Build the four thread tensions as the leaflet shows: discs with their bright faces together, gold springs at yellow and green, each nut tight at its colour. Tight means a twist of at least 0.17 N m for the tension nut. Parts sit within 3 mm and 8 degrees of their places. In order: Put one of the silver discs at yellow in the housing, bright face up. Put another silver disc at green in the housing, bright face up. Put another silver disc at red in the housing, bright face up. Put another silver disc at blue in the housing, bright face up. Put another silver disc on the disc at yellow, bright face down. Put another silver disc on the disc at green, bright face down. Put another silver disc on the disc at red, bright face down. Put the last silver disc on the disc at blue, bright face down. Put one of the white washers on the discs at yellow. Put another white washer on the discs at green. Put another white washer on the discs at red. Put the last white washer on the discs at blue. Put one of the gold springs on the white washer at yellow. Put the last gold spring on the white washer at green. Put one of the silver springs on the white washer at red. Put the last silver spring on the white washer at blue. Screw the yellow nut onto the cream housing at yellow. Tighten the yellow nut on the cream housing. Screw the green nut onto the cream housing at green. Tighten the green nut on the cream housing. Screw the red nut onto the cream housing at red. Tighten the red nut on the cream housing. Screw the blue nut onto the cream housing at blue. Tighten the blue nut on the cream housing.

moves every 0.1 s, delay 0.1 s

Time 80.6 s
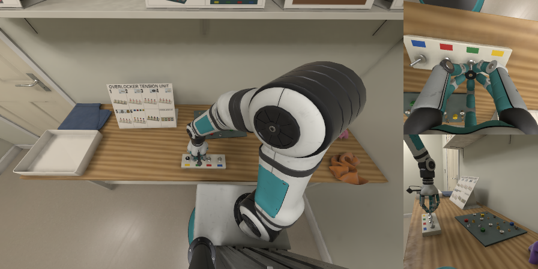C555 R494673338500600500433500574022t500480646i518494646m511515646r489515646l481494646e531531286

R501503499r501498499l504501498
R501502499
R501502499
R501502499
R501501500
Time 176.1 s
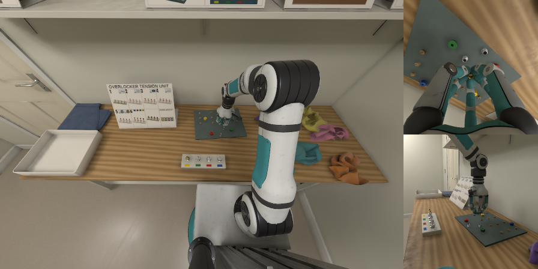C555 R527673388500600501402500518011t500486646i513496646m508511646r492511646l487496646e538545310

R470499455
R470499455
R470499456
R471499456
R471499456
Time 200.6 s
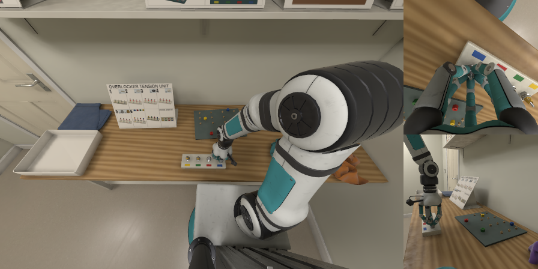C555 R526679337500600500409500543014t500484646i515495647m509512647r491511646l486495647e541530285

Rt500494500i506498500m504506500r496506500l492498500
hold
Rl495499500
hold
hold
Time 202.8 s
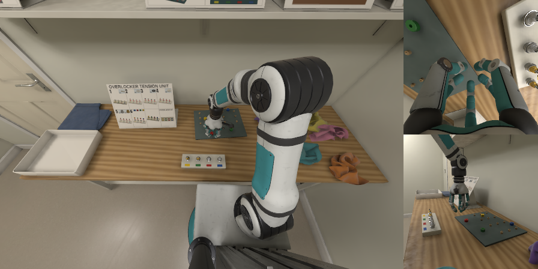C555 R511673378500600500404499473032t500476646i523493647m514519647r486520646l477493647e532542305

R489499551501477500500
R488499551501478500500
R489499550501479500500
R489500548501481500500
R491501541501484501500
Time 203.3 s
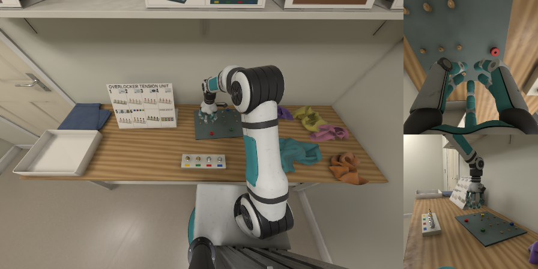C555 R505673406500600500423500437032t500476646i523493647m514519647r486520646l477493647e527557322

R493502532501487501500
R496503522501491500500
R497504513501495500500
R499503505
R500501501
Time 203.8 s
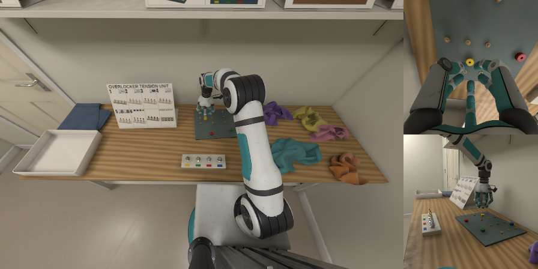C555 R502675418500600500433500426032t500476646i523493647m514519647r486520646l477493647e526566330

R501500500500500500500
hold
hold
hold
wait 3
R501503499
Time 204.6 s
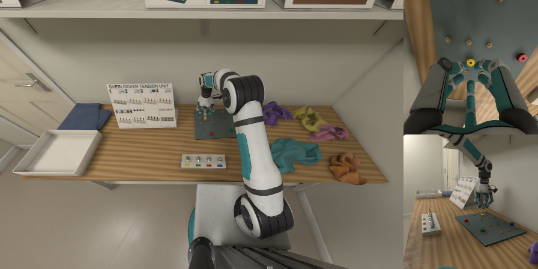C555 R502675418500600500433500426032t500476646i523493647m514519647r486520646l477493647e526567330

R501508499
R500515499
R500520499
R501523499
R501522498
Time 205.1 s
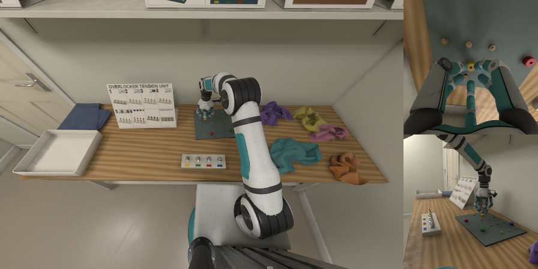C555 R502685418500600499433500426032t500476646i523493647m514519647r486520646l477493647e525571333

R501517499
R501511499
R501506499
hold
R501500499
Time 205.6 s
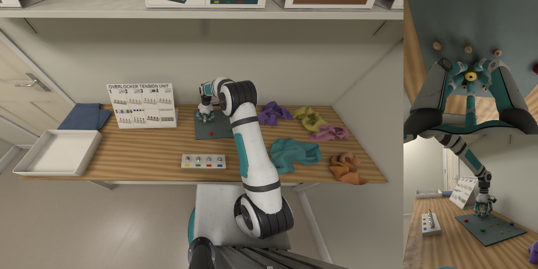C555 R502691418500600500433500426032t500476646i523493647m514519647r486520646l477493647e524574335

Rt500501500i498500500m499499500r501499500l502500500
Rt500504500i495501500m497496500r503496500l505501500
hold
Rt500504500i495502500m497496500r503496500l505502500
Rt500504501i495502500m497496500r503496500l505502500
Rt500504500i495502500m497496500r503496500l505502500
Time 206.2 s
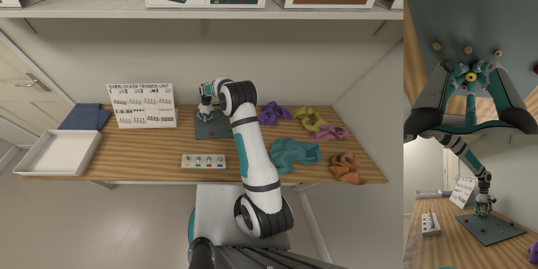C555 R502691418500600500433500426022t500481646i518494647m511515647r489515647l483494647e524574335

Rt500505500i499500499m499499499r500499500l501500499
Rt500503498i495502497m497496497r503496497l505502497
Rt500506496i489504494m493491494r506491494l511504494
Rt500509494i484505491m490486491r510487491l516505491
Rt500510494i484505491m490486491r510487491l516505491
R501497499
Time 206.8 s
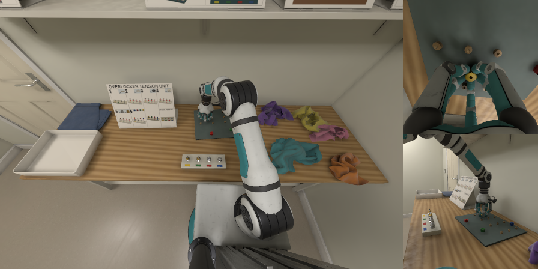C555 R502691418500600500433500426018t500484646i516495646m510514646r490514646l484495647e524574335

R501495499t500509495l516506491
R501493499
R500492499
R500491499
R501491499
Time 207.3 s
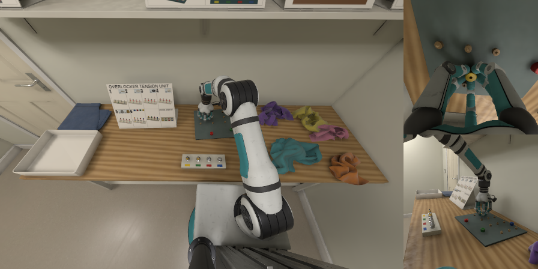C555 R501689418500600500433500426018t500484646i516495646m510514646r490514646l484495647e524572334

R501494499
hold
hold
R501494499500499500500
R501488498500498500500
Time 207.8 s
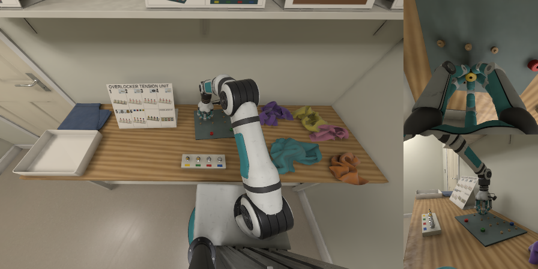C555 R502687418500600500433500425018t500484646i516495646m510514646r490514646l484495647e525571333

R500480496500497500500
R498473492500496500500
R495472484500495500500
R493477474500494500500
R489485463500492500500
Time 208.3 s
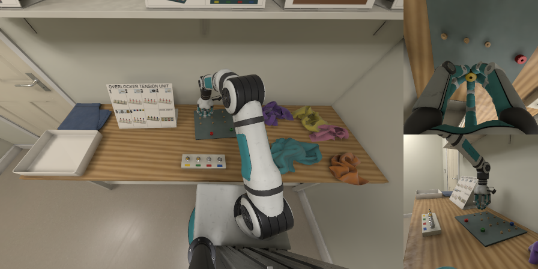C555 R500675413500600500439500421018t500484646i516495646m510514646r490514646l484495647e525561325

R486493455500492501500
R484498450500491501500
R484499449499491500500
R484499449499491500500
R484499449500491500500
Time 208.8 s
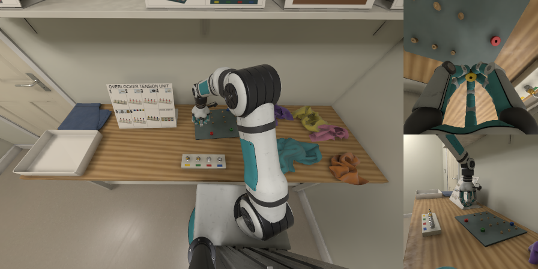C555 R491673387500600500453500412018t500484646i516495646m510514646r490514646l484495647e523548310

R484499449500490500500
R484499449499490500500
R484499449499491500500
R484499449499492500500
R485499450500493501500
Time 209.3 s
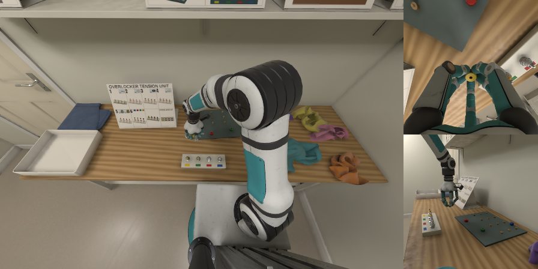C555 R482673360500600500470500405018t500484646i516495646m510514646r490514646l484495647e522540295

R486499452500493501500i485506491m489488491
R488500459499494500500
R490502467499496500500
R493503477499497500500
R496503486
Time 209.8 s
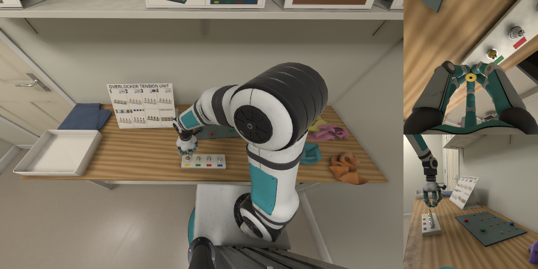C555 R479670340500600500479500402018t500484646i516495646m510514646r490514646l484495647e525533288

R498503493500499501500
R500502497
hold
R501500500499500500500
hold
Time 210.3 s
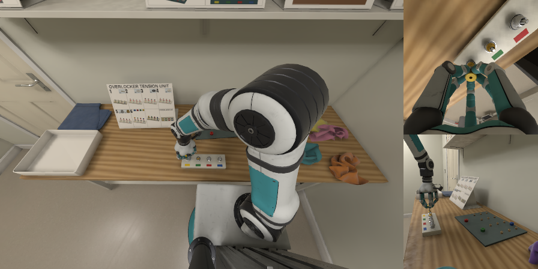C556 R478672338500600500480500402018t500484646i516495646m510514646r490514646l484495647e525533288

hold
R501500499
R502501500
R502501500
R501501500
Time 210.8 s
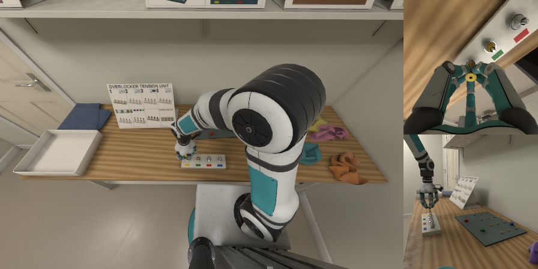C555 R478672338500600499480499402018t500484646i516495646m510514646r490514646l484495647e524534288

R501502499
R501502499
R501501499
R501501499
R501502499
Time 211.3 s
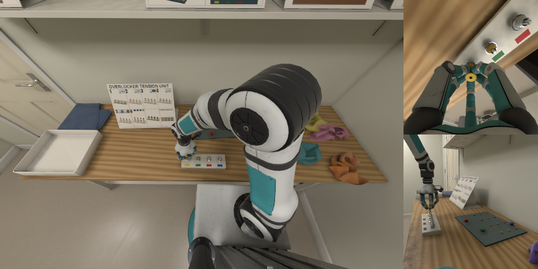C556 R478674338500600499480499402018t500484646i516495646m510514646r490514646l484495647e524534289

R501502499
R501502500
R501502500t500508496m490487491l515507491
hold
R501500499
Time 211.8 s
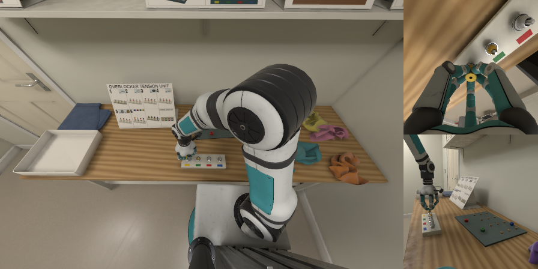C556 R478675338500600499480499402018t500484646i516495646m510514646r490514646l484495647e523534290

hold
hold
R501501499500522500500
R501501499500544500500
R501500499500551500500
R501500500500552500500
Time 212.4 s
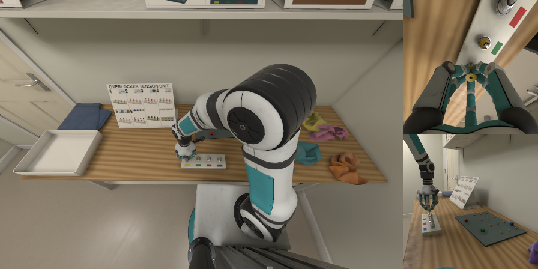C555 R478675338499600500434499424018t500484646i515495646m510514646r490514646l484495647e523534290

R501501500500552500500
R501501500500552500500
R501500500500552500500
R501500500500552500500
R501501500500552500500
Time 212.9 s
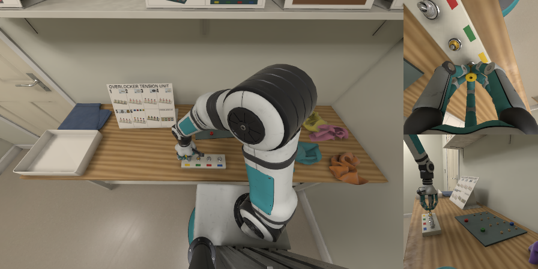C555 R478675338500600500401500513018t500484646i516495646m510513646r490514646l484495647e523534290

R501500500500552500500
R501500500500552500500
R501501500500552500500m489488491l516505491
R501500500500552500500
R501500500500552500500
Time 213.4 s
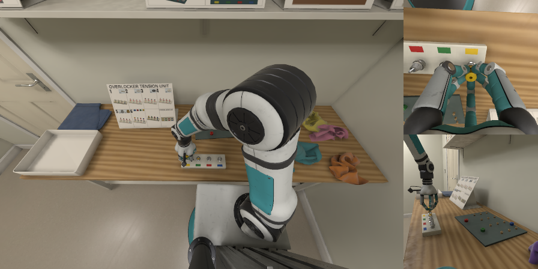C555 R478675338500600500456500590018t500484646i516495646m510513646r490514646l484495647e523534290

R501501500500552500500
R501500500500552500500
R501500500500552500500
R501501500500552500500
R502500500500551501500
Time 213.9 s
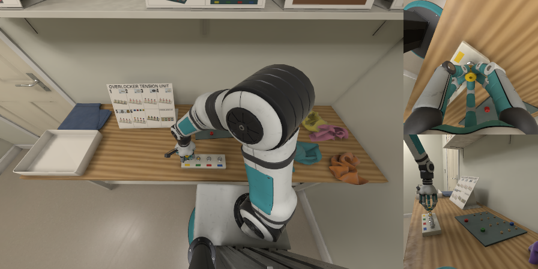C555 R478675338501600500559500581017t500483646i516495646m510513646r490514646l484495647e523535290

R502500500501551500500
R501500500500552500500
R501500500500552500500
R502500500500551500500
R501500500500551500500
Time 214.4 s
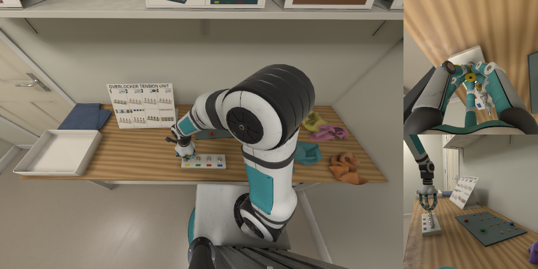C555 R478675338500600499600500505017t500483646i515495646m510513646r490514646l484495647e523534290

R501500500500552500500
R501500500501548500500t500507497i489505494m492491494r507490494l512505493
R501500500501529500500t500502499i496502498m497497498r503497498l504502498
Rt500499500i501500500m501500500r500501500l500499500
R501501500500499500500l500499500
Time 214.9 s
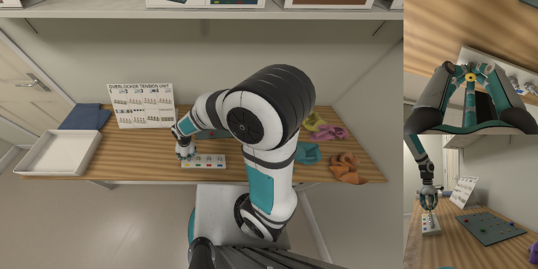C555 R478675338500600500582500443020t500483646i516495647m511514647r489515647l483495647e523534290

R501501499500493500500t500499500i501500500m500501500r500500499l500499500
R501500499500475500500t500499500i501500500m500501500r500500499l499500500
R501499500500457500500t500497500i503499500m502502500r498502500l497500500
R501499500500450500500t500494499i506497499m504505499r496505500l493499499
R501499499500449500500t500495500m503504500l494499499
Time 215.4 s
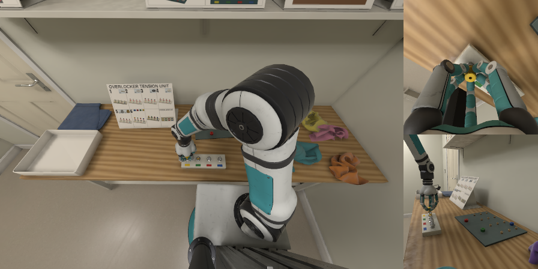C556 R478676338500600500600500496026t500479646i520494646m512517646r487517646l480493647e523535290

R501499499500448500500i504499500r498503500l496499499
R501499499500448500500
R501499499500449500500
R501499499500449500500
R501499500500449500500
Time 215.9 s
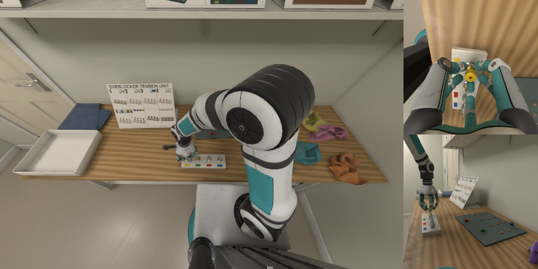C556 R478675338501600500559499581032t500476646i524493646m514519647r485520646l476492646e523534290

R501499500500448500500
R501499499500448500500
R501499499500449500500
R501499499500449500500
R501499500500449500500
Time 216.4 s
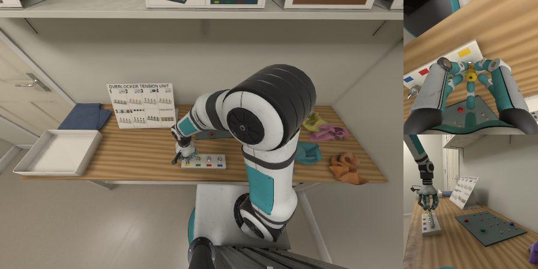C556 R478675338500600501465499594032t500476646i524493646m514519647r485520646l476492646e523534290

R501499500500449500500
R501499499500448500500
R501499499500448500500
R501499499500449500500
R501499499500449500500
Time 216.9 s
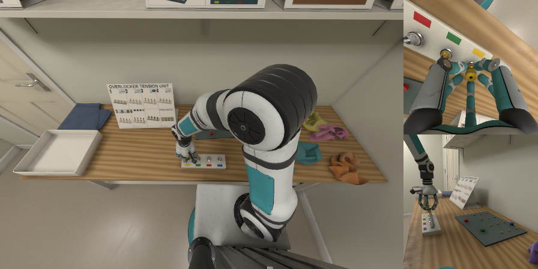C556 R478675338500600500403500523032t500476646i524493646m514519647r485520646l476492646e523534290

R501499499500448500500
R501499499500448500500
R500499499500449500500
R500500500500449500500
R501500500501448500500
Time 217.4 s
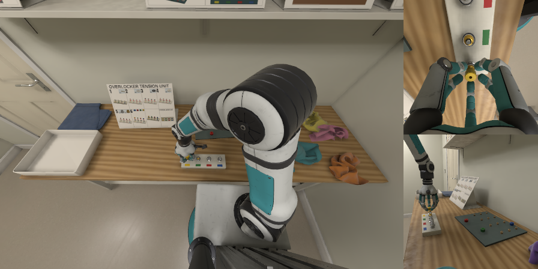C556 R478675338500600499427499431032t500476646i524493646m514519647r485520646l476492646e523534290

R501499499501448500500
R501498499500449500500
R501499499500449500500m499499500
R501499499500449500500t500504500i496501500m497496500r502498500l503501500
R501499499500449500500r502497501l504501501
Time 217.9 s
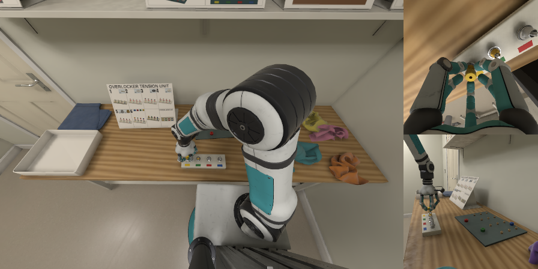C556 R478675338500600500527500404029t500478646i522493647m513518647r486519646l477493646e523534290

R501499500500462500500t500505500i495501500m497496500
R501499500500483500500t500505500i495501500m497495500r503496500l504501500
Rt500504500i495502500m497496500r503495500l506502500
Rt500505500i495502500r503495500
Rt500499500i495502500m500499499r503495500l505502500
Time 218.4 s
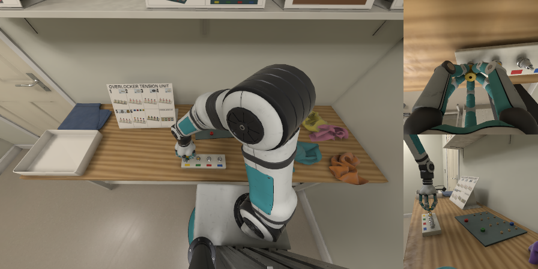C556 R478675338500600500550499413020t500482647i517494647m510514648r489515647l482494647e523534290

R501500499500514501500t500503498i496501497m496494496r503496497l504501497
R501500499500535501500t500507496i490503494m492489493r506492494l510503494
R501500499500548500500t500512493i485506490m489486490r509488490l515504490
R501499499500552500500t500512494r509487491
R501499500500552500500
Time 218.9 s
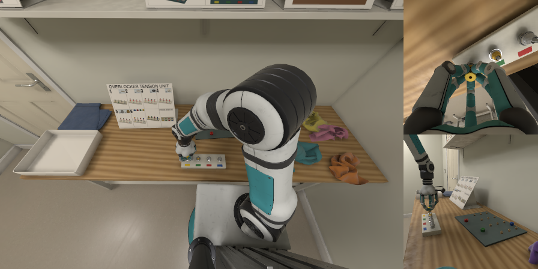C556 R478675338500600500487500401017t500483646i516494646m510513647r490514646l484495646e523534290

R501499500500552500500r508488492l514504492
R501499499500552500500
R501499499500552500500
R501499500500552500500
R501499500500552500500
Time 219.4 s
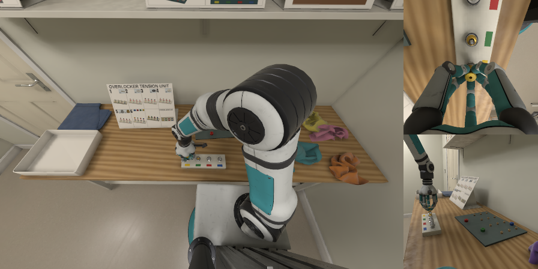C556 R478675338500600500410500457017t500483646i516494646m510513647r490514646l484495646e523534290

R501499499500552500500
R501499499500552500500
R501499500500552500500
R501499500500552500500
R501499499500552500500
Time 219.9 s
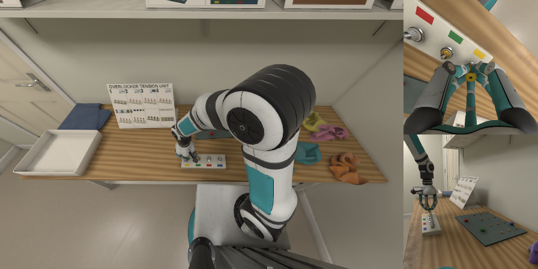C556 R478675338500600500415500552017t500483646i516494646m510513647r490514646l484495646e523534290

R501499499500551500500
R501499500500551500500i486507491l514502492
R501499499500552500500
R501499499500552500500
R501499499500552500500
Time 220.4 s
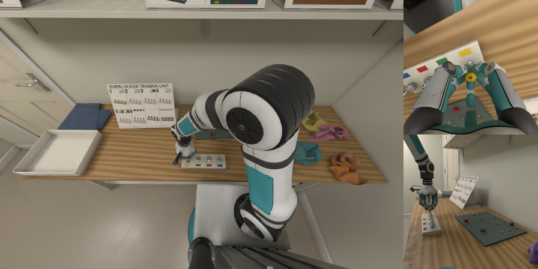C556 R478675338500600500496500600017t500483646i516495646m510513647r490514646l484495646e523535290

R501499499500552500500
R501499499501552500500
R501499499501552500500
R501499499500552500500
R501499499500552500500
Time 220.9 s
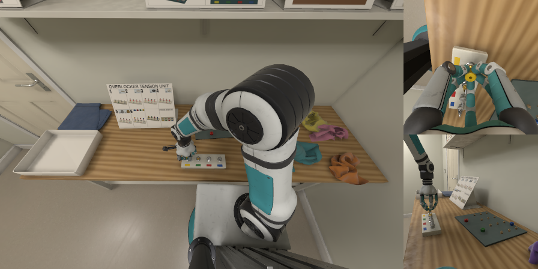C555 R474679335501600500587500550017t500483646i516495646m510513647r490514646l484495646e519538288

R501499499500552500500
R501499499500552501500
R501499499500552500500
R501499499500552500500
R501499499500545500500t500507496i490504495m494491495r506492495l509503495
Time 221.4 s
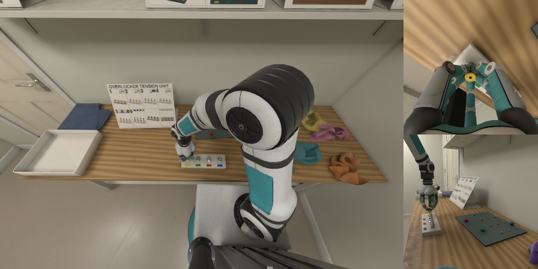C555 R474679335500600499593500464017t500483646i516495646m510513647r490514646l484494646e519538288

R501499499500524500500t500502499i498501499m499498499r502498499l502501499
Rt500499500i501500500m500501500r500501500l499500500
R501499499501498500500m500501500
R501499499501490500500t500499500r499500500
R501499499500472500500i501500500m500501500r499500500l499499500
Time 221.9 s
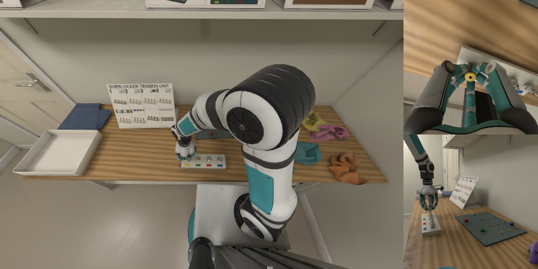C555 R475678335500600500587500450021t500481647i518494647m511515647r489515647l482494647e520537287

R501499499500456500500t500496499i503499499m502503499r498503499l497499499
R501499499500450500500t500494499i506498499m505506499r497505499l494498499
R501499499500449500500t500495500i505498500m504504500l495499500
R501499500500448500500r498503501l497499501
R501499500500448500500
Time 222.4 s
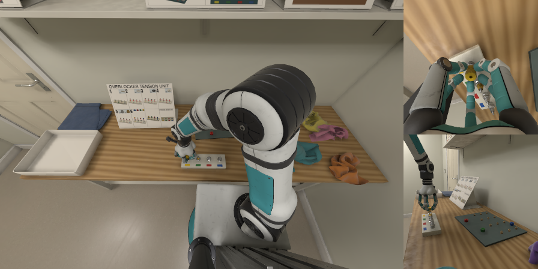C556 R478675338500600500592500538032t500475646i523493646m514520647r486519646l477492646e523534290

R501499500500449500500
R501499499500449500500
R501500499500448500500
R501500499500448500500
R501499499499449500500
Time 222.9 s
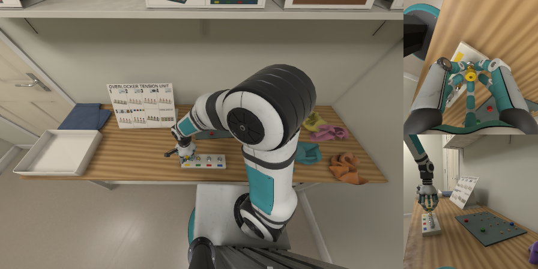C556 R478676338500600501519499598033t500475647i523492646m515520647r485520647l477492647e523534290

R501499500500449500500
R501499500500449500500
R501499499500448500500
R500499499500448500500
R500499499500449500500
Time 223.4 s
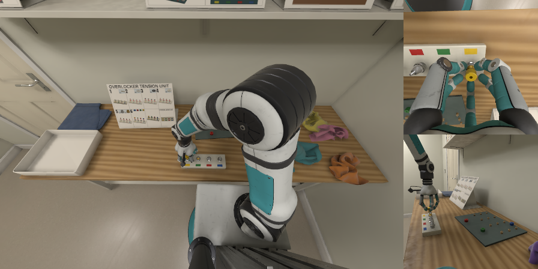C556 R478675338500600500429500570033t500475647i523492646m515520647r485520647l477492647e523534290

R501499499500449500500
R501499500500449500500
R501499500500448500500
R501500499500448500500
R501499499500449500500
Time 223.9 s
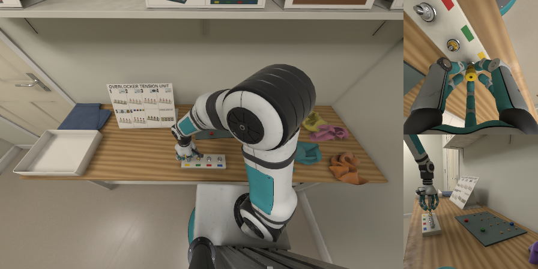C556 R478675338500600500402500479033t500475647i523492646m515520647r485520647l477492647e523534290

R501499499500449500500
R501499499500449500500
R501499499500448500500
R501499500500448501500
R501499500500449501500
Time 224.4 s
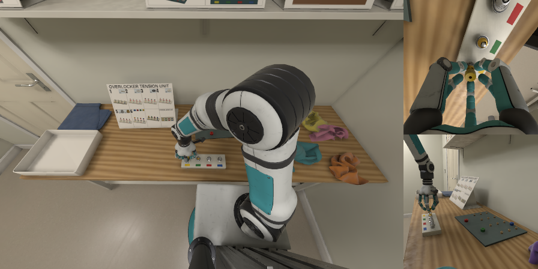C556 R478675338500600499463499407033t500475647i523492646m515520647r485520647l477492647e523534290

R501499499501449500500t500501500i499500500m498498500r501498500l501501500
R500499499501448500500t500505500i496501500m496496500r503496500l505502500
R501499499500450500500m496495500r504495500
R501500500500467500500t500505500i496502500m496495500r504495500l505502500
R501499500500487500500t500505500i495502500m497495500r504495500l505502500
